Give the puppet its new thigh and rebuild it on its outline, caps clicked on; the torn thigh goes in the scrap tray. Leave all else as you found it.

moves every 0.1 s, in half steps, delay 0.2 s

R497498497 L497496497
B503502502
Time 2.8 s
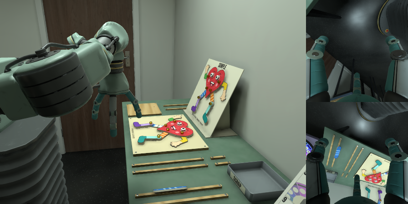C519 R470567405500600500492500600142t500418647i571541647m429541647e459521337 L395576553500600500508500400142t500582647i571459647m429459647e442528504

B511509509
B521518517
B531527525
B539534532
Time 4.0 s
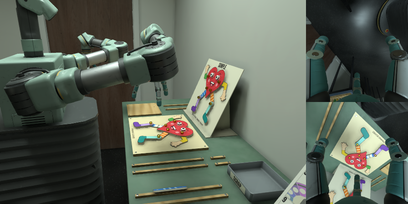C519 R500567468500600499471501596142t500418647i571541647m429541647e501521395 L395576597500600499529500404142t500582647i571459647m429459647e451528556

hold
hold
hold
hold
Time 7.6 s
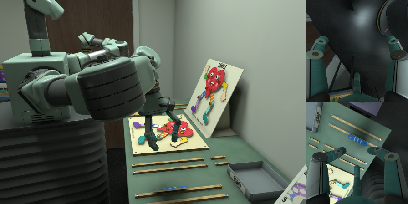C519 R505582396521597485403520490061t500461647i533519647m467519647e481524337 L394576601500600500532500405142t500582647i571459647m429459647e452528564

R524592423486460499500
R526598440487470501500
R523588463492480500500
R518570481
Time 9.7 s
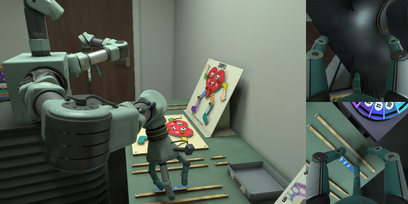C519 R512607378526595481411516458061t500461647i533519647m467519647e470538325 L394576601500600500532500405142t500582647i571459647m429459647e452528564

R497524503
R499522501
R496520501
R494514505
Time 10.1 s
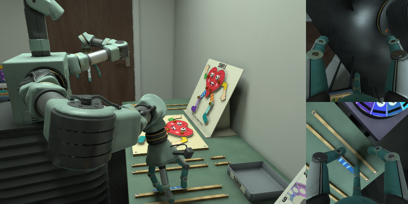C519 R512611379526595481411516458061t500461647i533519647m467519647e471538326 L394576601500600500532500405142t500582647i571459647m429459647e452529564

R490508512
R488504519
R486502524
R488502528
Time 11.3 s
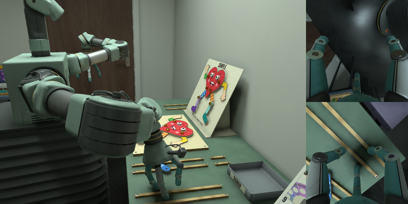C519 R509616389526595481411516458061t500461647i533519647m466519647e480538334 L394576601500600500532500405142t500582647i571459647m429459647e452529564

R494462514507500507500
R488454519513500517500
R483456529519500526500
R482466539523500531500
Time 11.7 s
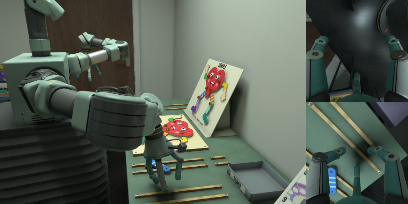C519 R509612392524596483410515458062t500461647i533519647m466519647e482537336 L394576601500600500532500405142t500582647i571459647m429459647e452529564

R483476543523500531500
R486486538519500526500
R489490529516500520500
Re504492504
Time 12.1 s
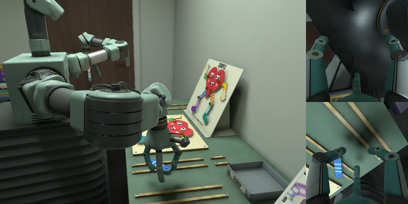C519 R506607399508600494409505460062t500461647i533519647m466519647e482536335 L394576601500600500532500405142t500582647i571459647m429459647e452529564

R495496507505500506500
hold
hold
hold
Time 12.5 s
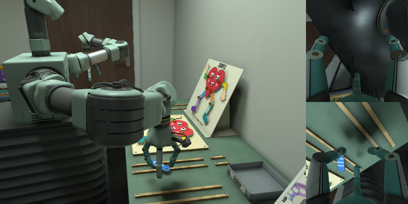C519 R505607402500600500408500460062t500461647i533519647m466519647e482535336 L394576601500600500532500405142t500582647i571459647m429459647e452528564

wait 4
R496500498
hold
hold
R499498499
hold
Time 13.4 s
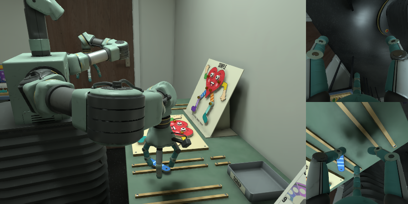C519 R504607402500600500408500460062t500461647i533519647m466519647e482535336 L394576601500600500532500405142t500582647i571459647m429459647e452528564

hold
B500499503
B501496512
B502494518
B501495515
hold
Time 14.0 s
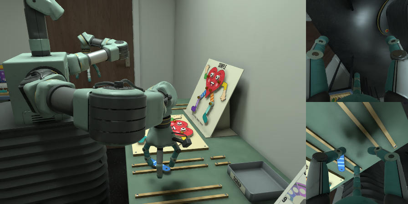C519 R506607403500600500409500458062t500461647i533519647m466519647e486535338 L391576601500600500534500406142t500582647i571459647m429459647e449528565

hold
hold
hold
hold
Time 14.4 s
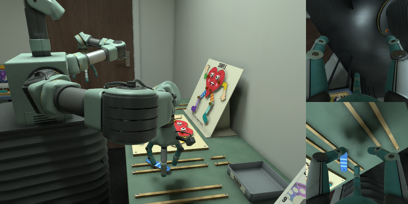C519 R507607404500600500410500456062t500461647i533519647m466519647e488535338 L389576599500600500535500406142t500582647i571459647m429459647e448528565

hold
hold
hold
hold
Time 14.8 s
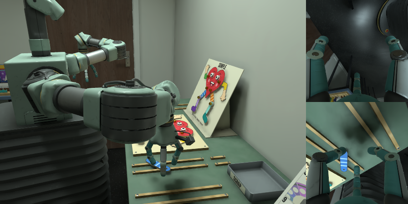C519 R507607404500600500410500456062t500461647i533519647m466519647e488535338 L389576600500600500535500406142t500582647i571459647m429459647e448528565

Rt500497501i503502501m498502501
Rt500486503i512507503m488507503
Rt500475503i525515503m475515503
Rt500465499i531518499m469518499
Ri525515496m475514496
Rt500483496
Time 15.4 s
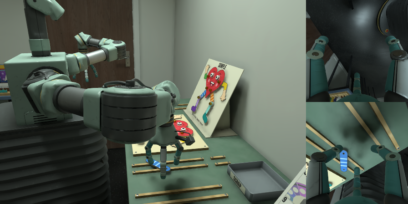C519 R507607404500600500410500456090t500447650i546526650m454527650e488535338 L389576599500600500535500406142t500582647i571459647m429459647e448528565

Rt500493498
hold
hold
hold
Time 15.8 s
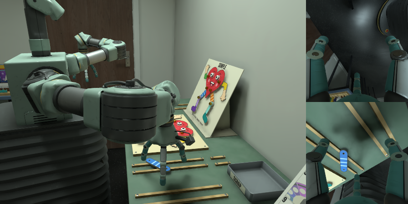C519 R507607404500600500410500456142t500419647i570541647m430540647e488535338 L389576599500600500535500406142t500582647i571459647m429459647e448528565

Le501514501
Le503536506
Le495548513
Le494556514
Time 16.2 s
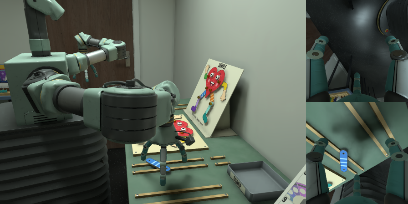C519 R507607404500600500410500456142t500418646i570541646m429541646e488535338 L389576600500600500535500406142t500582647i571459647m429459647e448530565

Le491554514
Rt500507500i495497500m506497500 L503498500503504500500t500494500i495503500m505503500e498554507
Rt500513500i489494500m511494500 L517498501511516500500t500488500i489506500m511506500e513546491
Rt500512500i490494500m511494500 L535500503521532502500t500489500i490506500m510506500
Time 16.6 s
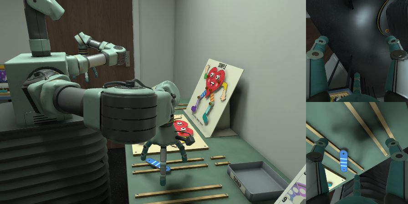C519 R507607404500600500410500456142t500418646i570541646m429541646e488535338 L389576600500600500535500406142t500582647i571459647m429459647e447537567

Rt500509500i490494500m510494500 L558504506535552506500t500491500i491505500m509505500
Rt500506500i490494500m510494500 L579506509546568512500t500494500i497502500m503502500
Rt500504500i490494500m510494500 L594506513556580519500t500495500i496502500m504502500
Rt500505500i490494500m510494500 L601506515560588526500t500499501i490506501m510506501
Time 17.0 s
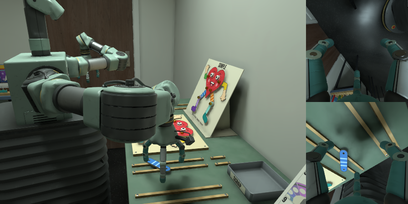C519 R507607404500600500410500456119t500432647i559534647m442533647e488535338 L394576601499600510521510403121t500569647i559466647m441466647e450545564

Rt500507500i490494500m510494500 L604506518561590533500t500506500i500500499m500500499
Rt500508500i490494500m510494500 L604508521562588541500t500499500i496502500m504502500e521646390
Rt500509500i490494497m510494496 L602510525562584546500t500477499i475515497m526515497e495664398
Rt500509500i490494493m511494492 L598510529562582552500t500496499i502499500m498499500e465674412
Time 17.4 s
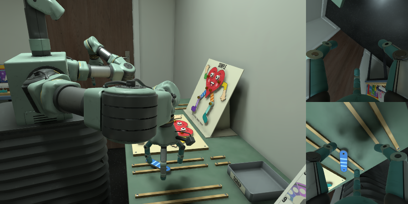C519 R507607404500600500410500456095t500439647i546527647m454526647e488535338 L410577604499591542472540413110t500567648i553470647m447470647e461560548

Rt500509500i489494489m511494488 L595510535557578556500e437672433
Rt500509499i490494489m510494490 L589510540557576559500
Rt500512493i491494493m509495494 L583512546554574561500
R498498504t500512489i491495496m509495497 L575514551551572561500
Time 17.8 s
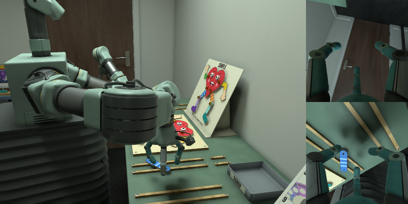C519 R507607404500600500410500456066t500451647i532519640m469518639e488535338 L427578610502570571426549454100t500560647i550472648m451472648e457587533

R498498513t500512488i491495499m510495499 L563514556546570561500
R499498525500502500500t500510493i495497500m505497500 L549512558542568560500
R499496540t500508496i496497500m504497500 L535512558536568557500
R498496551t500506499i497498500 L519512550528568553500
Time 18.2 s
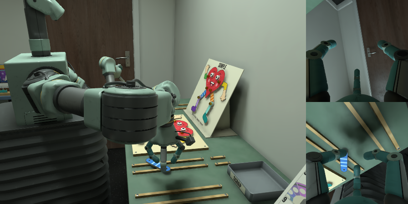C519 R507607405500600500410500456035t500468635i520511633m481511633e489535339 L442580619516547587402519507112t500564646i555468647m445468647e432613535

R498496562500502500500t500505500m502499500 L506510536521570552500
R497498571500504500500t500505500 L497510517514570553500
R499498578500504500500t500503499i499500499m501500499 L493510490511572556500
R498498581500504500500t500507496i491495494m509495494 L493512463509572557500
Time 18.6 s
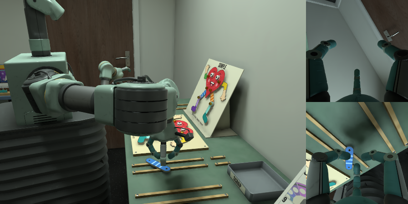C519 R507607414500600500410500457025t500476633i517509633m484509633e495534347 L447582626536542583412485545112t500564646i555468647m445468647e413618546

R500498582500504500500t500504500i499500500m501500500 L495514436508574561500
R498500581501506499500t500505498i493496496m506496496 L499514414509576563500e437484547
R498498583t500500502i504502503m496502503 L505512391512578566500e380466576
R497500582501504499500 L512514372513578567500e339434603
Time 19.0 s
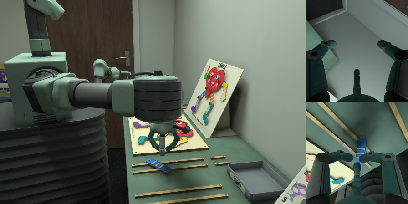C519 R507607425500600499409500459014t500482631i512507630m488507630e501534357 L447585622550551570441461571112t500564646i556468647m445468647e405617552

R495498583500504500500 L517518353513580570500e341396620
R496498581500504500500 L520522345510580570500
R497498576500504500500 L523524345509576565500e433344616
R497500571501504501500 L524524352508572558500
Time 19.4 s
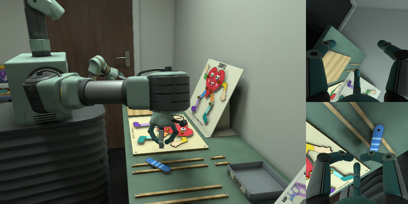C519 R507607439500600500408500462019t500482632i515508632m485508632e507534370 L449587602554567552495441581112t500564646i556468647m444468647e383609566

R497500568501504501500 L522522359505568553500
R496500566501504499500 L522518362504566548500e576400552
R496498569501504499500 L525516359502568547500e611422534
R494498573501504499500 L530514353502572547500e642440515
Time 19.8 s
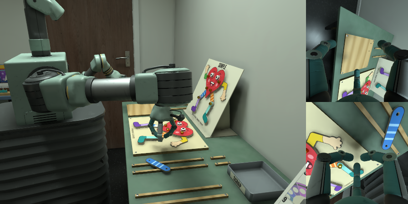C519 R507608452500600499407500464020t500482633i516509633m485509633e511535383 L453592577546582535548444568112t500564646i556468647m444468647e376584584

R496498578500504500500 L536514344500578547500e661448498
R494500579500504500500 L539514339498582545500e670444484
R494500579500504500500 L537514337497582544500e671448467
R491500579501506499500 L537516337494582541500e664452454
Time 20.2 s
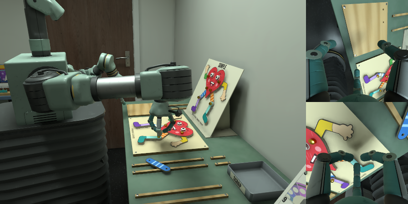C519 R507608464500600500406500466020t500482633i516509633m485509633e512535395 L457596554533592520583462540112t500564646i556468647m444468647e396573588

R491498579 L536520344490578536500e650474438
R490500580503504500500 L534528360488572531500e623494435
R490500580501504501500 L525538389488556522500e586522442
R487502580500504500500 L515546431491536514500e544542459
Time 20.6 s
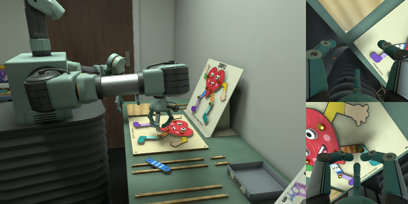C519 R506608478500600499405500469020t500482633i516509633m485509633e512536409 L463600527515599507599485497112t500564646i556468647m444468647e424564581

R484500580500504500500 L505542468e512548475
R481502580501504499500 L499528490
R480502579501506499500
R477504573
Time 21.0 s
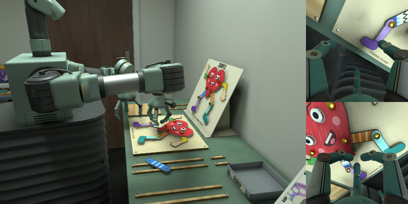C519 R504609491500600499404500471020t500482633i516509633m485509633e510538422 L467607513505600499596495472112t500564646i556468647m444468647e435568573

R475504561500504500500
R471504548
R470504533
R472504517501502499500
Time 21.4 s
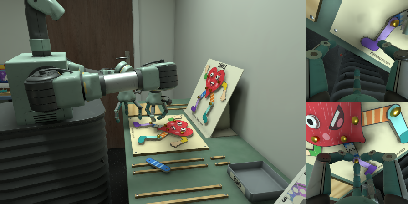C519 R501610504500600499404500473020t500482633i516509633m485509633e506539435 L467609513505600498596495472112t500564646i556468647m444468647e434570573

R477502508
hold
hold
hold
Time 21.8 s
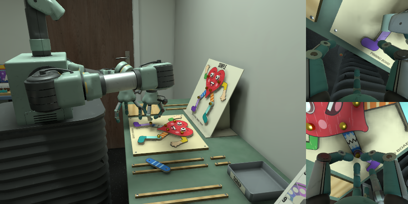C519 R497611508500600499403500474020t500482633i516509633m485509633e504540440 L467609513505600498596495472112t500564646i556468647m444468647e434570573

hold
hold
L499496496
L499494496
L497494494
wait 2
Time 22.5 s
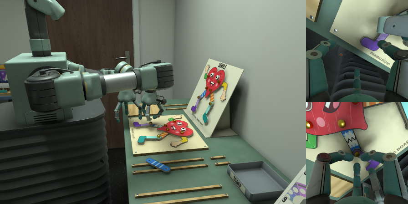C519 R496611509500600500403500474020t500482633i516509633m485509633e504540440 L467608513505600498596495472112t500564646i556468647m444468647e434570573

hold
Li509495500m491495500
Li513492498m487492498
Li522487492m478487492
Li526485486m474485486
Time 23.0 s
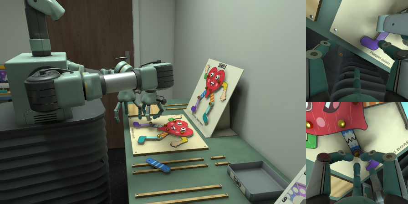C519 R496611509500600500403500474020t500482633i516509633m485509633e504540440 L466608512505600498596495472115t500564646i558467647m442467647e434570573

Li522487487m478487487
Li516491490m484491490
Li510494492m489494492
Li508496494m492496494
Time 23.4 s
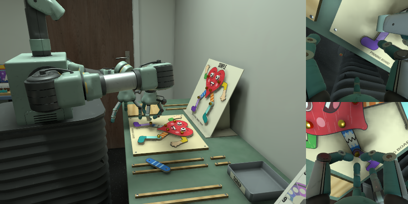C519 R496611509500600500403500474020t500482633i516509633m485509633e504540440 L466608512505600498596495472142t500564646i585451636m415451636e434570573

hold
hold
R499502496 L516500494
R499508496501500501500 L530506491
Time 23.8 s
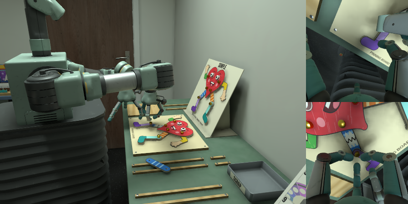C519 R496611509500600500403500474020t500482633i516509633m485509633e504540440 L466608512505600498596495472142t500564646i598444627m402444627e434570573

R499512496 L536514489
R499512496 L532524490
L517528492
L507532496
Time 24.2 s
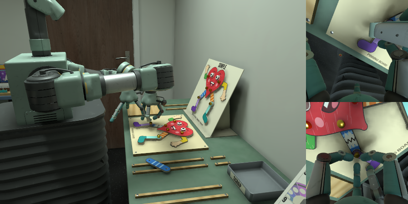C519 R496612508500600500403500474020t500482633i516509633m485509633e504541439 L470609511505600498596495472142t500564646i598444627m402444627e436571571

L497532500501500499500
L493534501
L491536503
L490542504
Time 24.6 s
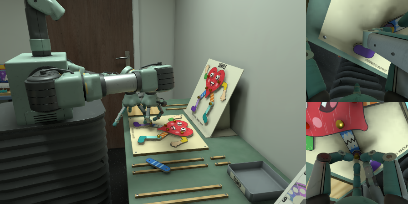C519 R496613508500600500403500474020t500482633i516509633m485509633e504542439 L473615511505600498596495472142t500564646i598444627m402444627e436576569

R501500499 L493540504
L494536503
hold
hold
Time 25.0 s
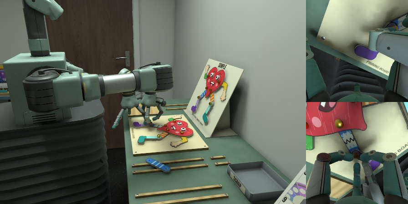C519 R495613508500600500403500474020t500482633i516509633m485509633e504542439 L472617511512599497595488472142t500568644i598444627m402444627e431582570

hold
hold
hold
hold
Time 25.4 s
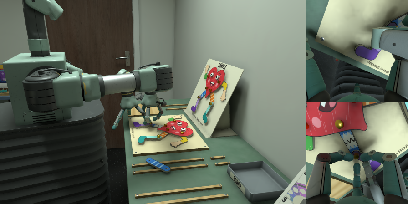C519 R496613508500600500403500474020t500482633i516509633m485509633e504542439 L472617511514599496595486471142t500568643i598444627m402444627e431582570

hold
R504498499
hold
hold
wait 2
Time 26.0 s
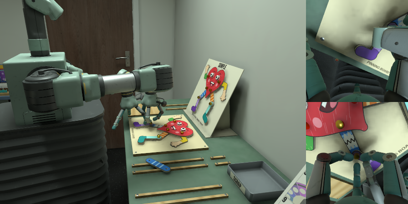C519 R496613508500600500403500474020t500482633i516509633m485509633e504542439 L472617511514599496595486471142t500568643i598444627m402444627e430583570

R503510500
R503520500
R503528500
R501526499
R501518499
hold
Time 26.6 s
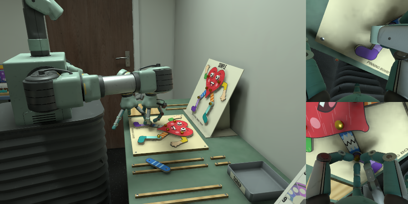C519 R496616508500600500403500474020t500482633i516509633m485509633e504544440 L472617511514599496595486471142t500568643i598444627m402444627e430583570

hold
hold
Rt500505500i496498500m504498500
hold
Rt500505500i496498500m504498500
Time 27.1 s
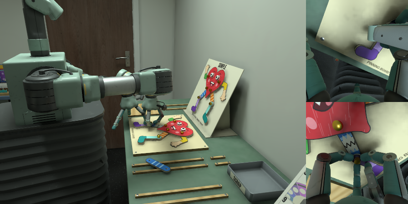C519 R496618508500600500403500474020t500482632i516509632m485509633e504545440 L472617511514599496595486471142t500568643i598444627m402444627e430583570

Rt500504500i498499500m502499500
Rt500506495i490495493m510494493
Rt500513489i481489483m519489483
Rt500518484i475485474m525486474
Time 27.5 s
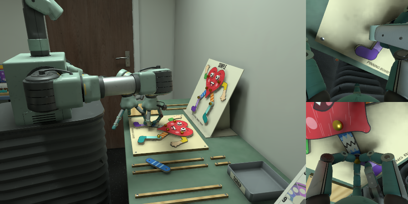C519 R496618508500600500403500474012t500488633i513507633m488507633e504545440 L472617511514599496595486471142t500568643i598444627m402444627e430583570

Rt500517486i476486476m524487476
Rt500516487i477486477m523488477
Rt500516488i477487478m522489480
hold
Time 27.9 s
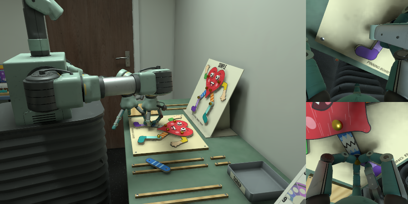C519 R496618508500600500403500474007t500489630i511506630m490504630e504546440 L472617511514599496595486471142t500568643i598444627m402444627e430583570

R501488499t500513491i480488483m519491485
R501470499t500511492i482489486m517493488
R501460499t500510494i484490488m515494490
R501462499t500509494i485491489m514495491
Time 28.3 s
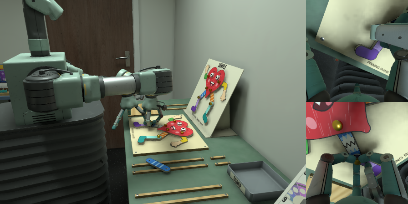C519 R496617508500600500403500474007t500489630i511506631m490504630e504545440 L472617511514599496595486471142t500568643i598444627m402444627e430583570

R501472499t500508494i486492489m513495491
Rt500508494m512495491
Rt500508495i487493490m512495492
hold
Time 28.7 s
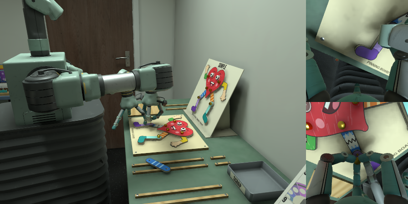C519 R497612508500600500403500474008t500488631i512506631m490505631e504541439 L472617511514599496595486471142t500568643i598444627m402444627e430583570

Rt500507495m511496492
Rm511496493
Rt500506496i489494492m510497494 L500524500i501499498m499499498
Rt500505497i491495494m508498496 L503500497t500497502e530480488
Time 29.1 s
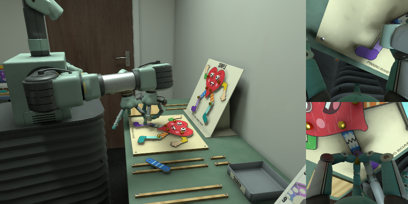C519 R497611508500600500403500474008t500488631i512506631m490505631e504541439 L472617511514599496595486471142t500568643i598444627m402444627e430583570

Rt500504497i492496494m507499496 L503474494
Rt500503498i493496495m506499497 L486460502t500498502i499500500m501500500
R496498496i493497496m505498497 L463452518
R486496485t500502498i494497496m505498497 L443452545
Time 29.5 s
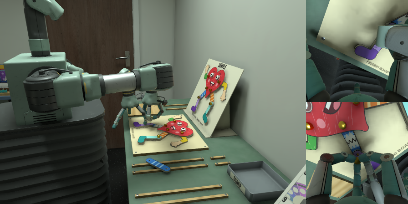C519 R497612509500600500403500474009t500488631i512506632m490507632e504541439 L472616511509600497595490472142t500566645i597444627m403444627e432581570

R476496474m504498497 L440458564i501499499m499499499
R461500457t500502499i494498497 L458468569i501499499m499499499
R447504446m504499498 L477480560i501500499m499500499
R432512435i495498497 L494490538t500501500i502500499m498500499
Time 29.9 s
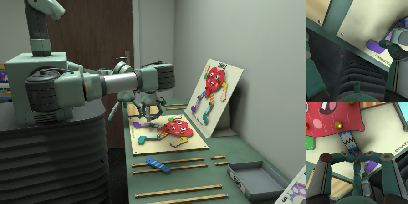C519 R495611506500600500403500474010t500487631i512506631m489506632e505540438 L464609519506600499596494472142t500566646i595445629m405445629e429571576

R427518434499500499500 Li501500499m498500499
R436526442 Li501499499m499499499
R448532456 Li501499499m500499499
R468534475
